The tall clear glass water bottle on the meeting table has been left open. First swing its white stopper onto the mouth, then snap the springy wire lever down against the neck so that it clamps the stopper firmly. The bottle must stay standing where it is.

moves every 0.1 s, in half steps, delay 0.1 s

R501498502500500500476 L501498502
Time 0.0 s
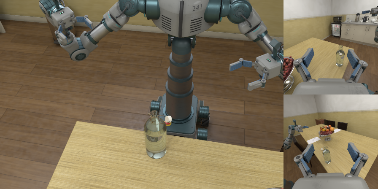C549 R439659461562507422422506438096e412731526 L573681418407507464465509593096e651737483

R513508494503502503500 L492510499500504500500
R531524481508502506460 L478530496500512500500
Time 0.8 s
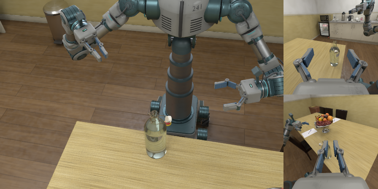C549 R461678446555530422417506444000e411730526 L556705414401508493494506600096e636745478

R584564468519506515500e500482457 L443576489503528500500
R587562471518506514500 L443576486502528499500
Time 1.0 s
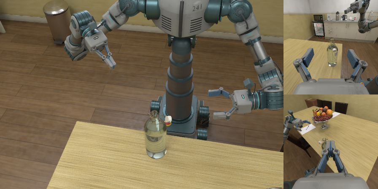C549 R470686442551538423416505446000e411728521 L549713413400507504505505600096e630747476

R588564476518506514500 L443578486503528497500
R589564477519506515500 L443578486503528497500
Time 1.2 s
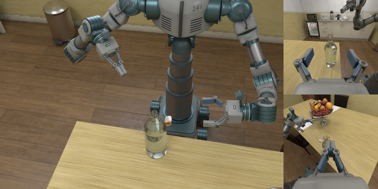C549 R479693439548546425414504448000e413727514 L543722411401508515516504599096e624747472

R589562480519508515500 L444578488502528499500
R590560484519508515500 L444576488502528499500
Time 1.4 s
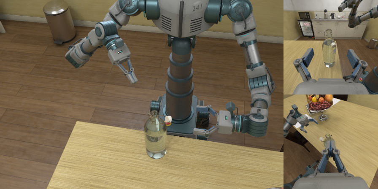C549 R489700436543554427413503451000e418727505 L537731410404507526526503596096e617747468

R593562487520506514500 L443576486503528497500
R593562490519506513500 L441576485503528497500
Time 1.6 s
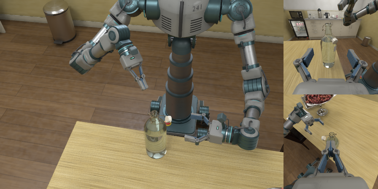C549 R498707435538561430411502454000e425728496 L530740408407507537537502593096e609745463

R583554494516506512500 L448570487502524499500
R570542497513504512500 L458556492502520499500
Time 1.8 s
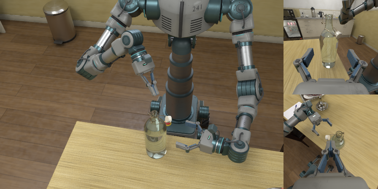C549 R508714433533567434410501456000e433730489 L524748407412506547547501588096e600740457

R544524501509502508500e535496470 L473534497500512497500
R520508504e511494488 L490512501500504497500
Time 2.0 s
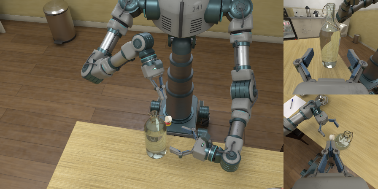C549 R513717433530571436410500457000e438729485 L521752406415506552552501586096e594736453

L500500503
hold
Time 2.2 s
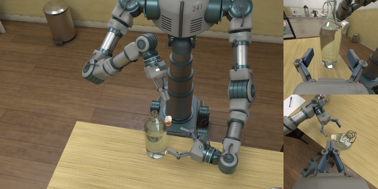C549 R513717433530571436410500457000e438729484 L521753406415506552552500586096e593736453

hold
hold
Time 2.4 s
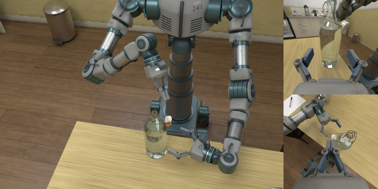C549 R513717433530571436410500457000e438729484 L521753406415507551552500586096e594736453

hold
R500494503 L502494506
hold
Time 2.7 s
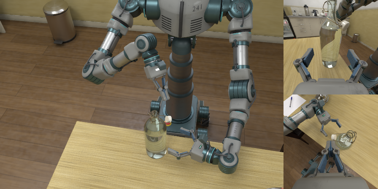C549 R513717433531571436410500457000e438729484 L521753406414507551551500586096e594736453

L501494504
hold
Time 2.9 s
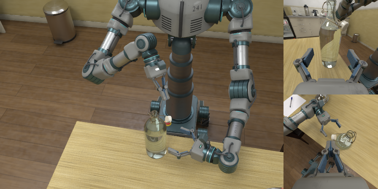C549 R513717433531571436410500457000e438729484 L521752406414507551551500586096e594736453

hold
R498526501 L474504515
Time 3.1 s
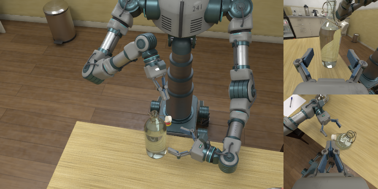C549 R513717433531571436410500457000e438729484 L521752406414507551551500586096e594736453

R497556500 L447512528
R497576497 L434510537
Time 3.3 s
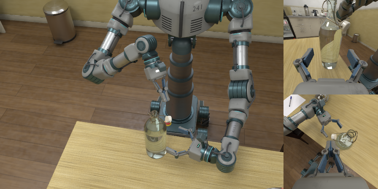C549 R513723433530571436410500457000e436732488 L516754409414507551552500586096e592738455

R500578494 L437504540
R506570489 L442502537
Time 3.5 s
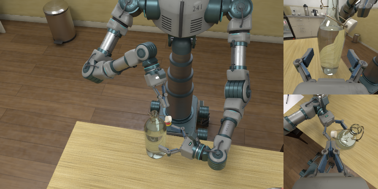C549 R513732432531571436410500457000e435736493 L508755413415507551552500586096e589740457

R508552482 L451502532
R510528475 L463500525e474510513
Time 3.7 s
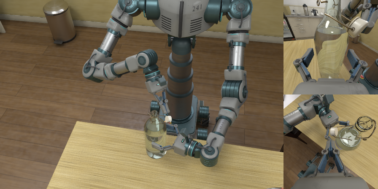C549 R514738430531571436410500457000e435738496 L503755416415507551552500586096e587742459

R513502472 L475498520500500500460
R510476481 L486498512500500500460
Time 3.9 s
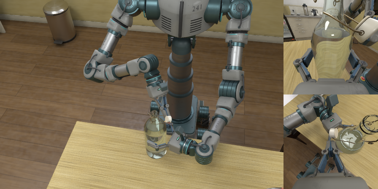C549 R515739426531571436410500457000e437738494 L500756418415507551552500586096e585743460

R506458492 L497496505500500500460
R503446497
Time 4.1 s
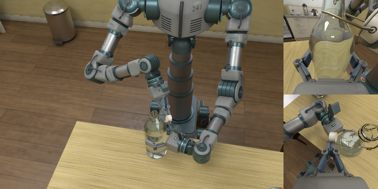C549 R516735425531571436410500457000e438737491 L499756419415507551552500586096e585743460

R502444499
R497446497 L503498500500500500460
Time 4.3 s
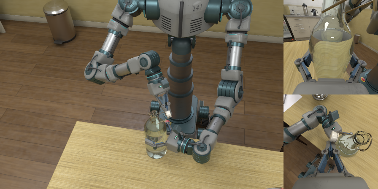C549 R515730425531571436410500457000e439734488 L499755419415507552552500586087e585743460

R493448498 L503498500500500500490
R485452495 L503498500500500500490
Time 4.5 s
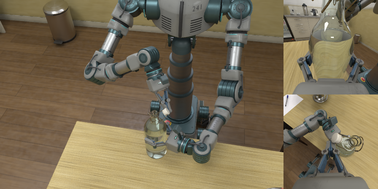C549 R515724425531571436410500457000e439732486 L499755419415507552552500586087e585743460

R479456492 L503498500500500500490
R474464491
